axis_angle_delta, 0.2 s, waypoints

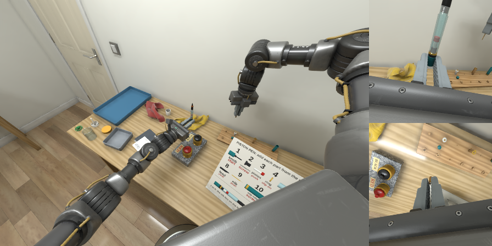R 512 -448 258, 0 0 -100, -30 -95 0, 5. L 598 -238 193, 43 -90 0, -90 -43 0, 12. Base. Head -20 48. Camera 125 -28 749, 63 -23 -74, -34 -94 0

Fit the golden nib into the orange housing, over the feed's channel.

right position: 3.7 6.4 6.2; rotation: 0.00 0.00 1.00 15.4; gripper: 0.0
left position: 0.0 0.1 0.1; rotation: -0.34 0.94 0.08 0.5; gripper: 0.0
base: 0.1 0.0 0.0
